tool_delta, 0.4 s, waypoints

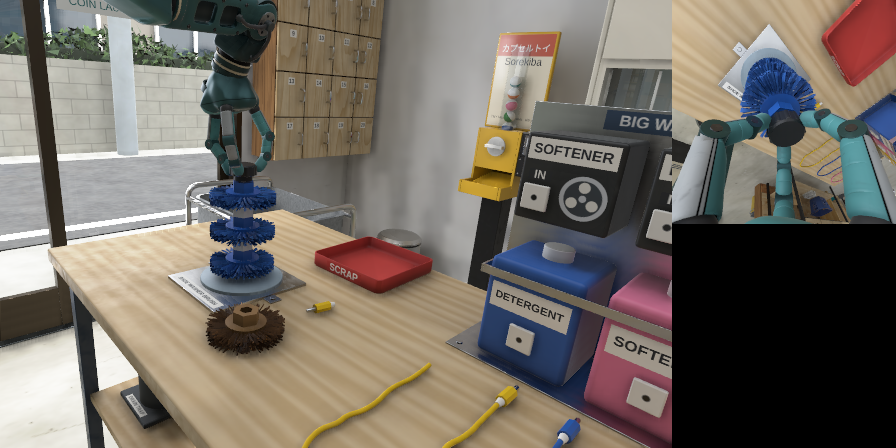R -153 149 773, 20 97 -12, 85 -23 -48, 39, tips 0 -26 151, 26 15 152, -23 14 152. Base. Camera 366, 2 30 95, 100 -7 0

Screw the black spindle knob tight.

R504502500500476604485t500524488i466481480m531484482
